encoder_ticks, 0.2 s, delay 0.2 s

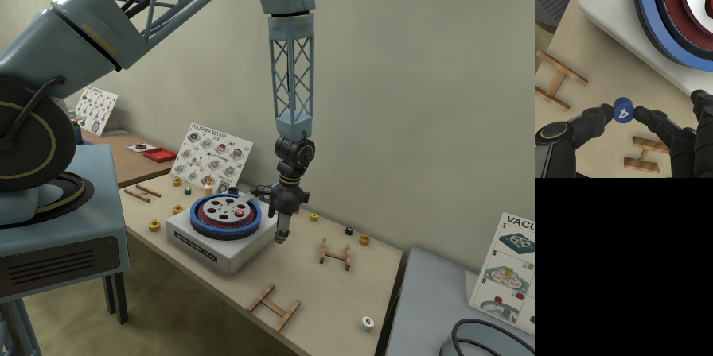R joints -6 42 1 121 0 15 -51, 604 74 143, 3 2 -100, 53 85 3, 25, tips 0 -26 175, 30 99 175, 0 23 177, -30 99 175. Torso joints 648. Base. Camera 162 -456 630, 52 75 -41, 85 -51 13
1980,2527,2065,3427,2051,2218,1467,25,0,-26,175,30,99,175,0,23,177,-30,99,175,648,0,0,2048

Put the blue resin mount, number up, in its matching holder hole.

1848,2471,2053,3498,2079,2204,1563,10,0,-6,167,30,99,175,0,-10,163,-30,99,175,648,0,0,2048
